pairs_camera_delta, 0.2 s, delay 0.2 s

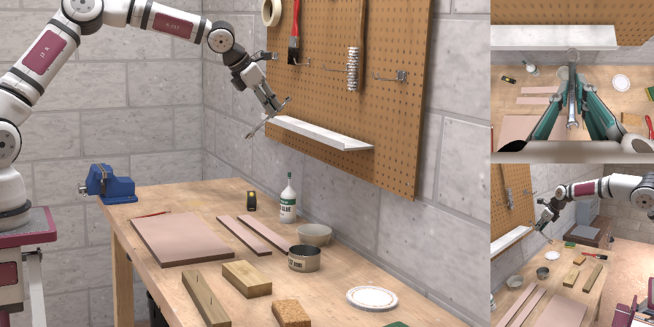R 75 -154 1695, 56 71 43, 39 23 -89, 12. Camera 697, 1 -97 -24

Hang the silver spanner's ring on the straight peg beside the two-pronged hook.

position x=+46 y=-85 z=+6 rotation rx=+2.7 ry=+1.7 rz=-6.9 grip=-12
